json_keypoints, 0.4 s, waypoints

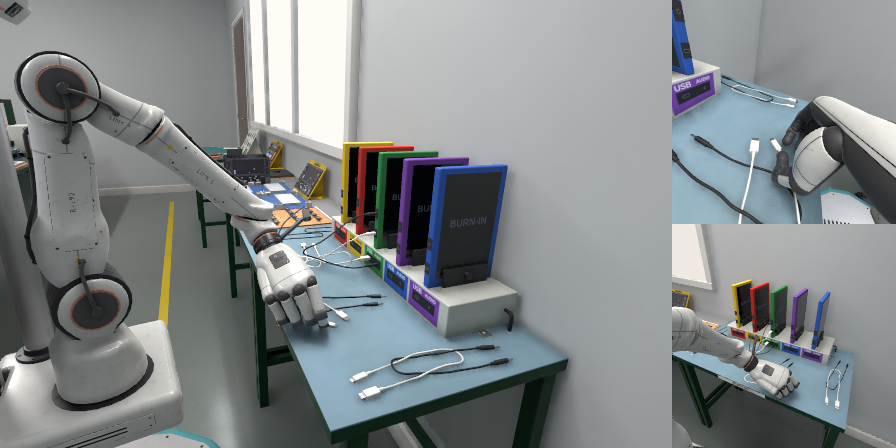R 468 -123 3, 33 -23 -91, -18 -97 18, 3, tips 25 48 154, 25 85 157, 9 61 105, -14 57 94, -31 55 85. Base. Camera 149 -748 452, 47 83 -30, 88 -48 2
{"arm": {"points": [427.6, -94.7, 112.2, 469.8, -111.6, 0.6, 465.5, -134.1, 4.8], "thumb": [24.7, 48.4, 154.3], "index": [25.1, 85.0, 157.0], "middle": [9.2, 61.2, 104.8], "ring": [-13.8, 57.3, 93.7], "little": [-30.6, 55.1, 84.7]}, "base": [0.0, 0.0, 0.000]}

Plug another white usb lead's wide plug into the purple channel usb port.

{"arm": {"points": [428.8, -93.6, 120.5, 470.0, -112.7, 9.0, 465.6, -132.6, 12.7], "thumb": [22.9, 50.8, 153.5], "index": [24.6, 85.2, 156.7], "middle": [9.1, 61.2, 104.9], "ring": [-13.9, 57.2, 93.5], "little": [-30.0, 55.6, 84.2]}, "base": [-0.1, 0.0, 0.000]}
